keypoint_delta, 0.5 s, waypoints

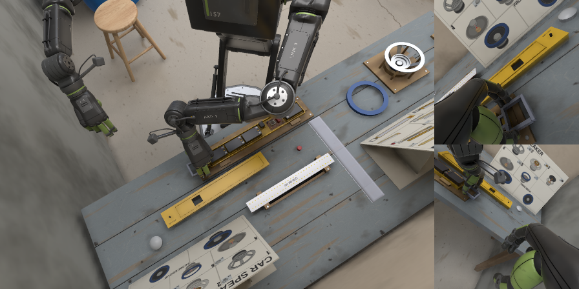R -425 795 403, 1 100 0, 50 0 -87, 42, tips 15 18 124, 23 75 125, 6 75 125, -10 41 66, -21 39 60. L -139 920 295, 1 100 1, -49 0 87, 45, tips 14 -17 124, 24 -77 125, 6 -77 125, -10 -43 56, -22 -42 51. Base. Camera 951, -8 93 37, 100 8 0

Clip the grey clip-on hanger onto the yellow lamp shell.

R500500500500500500500500500t500500500i500500500r500500500l500500500 L500513500507501488492501514t504458485i498522495m499522493r500500500l501500500 B500500500
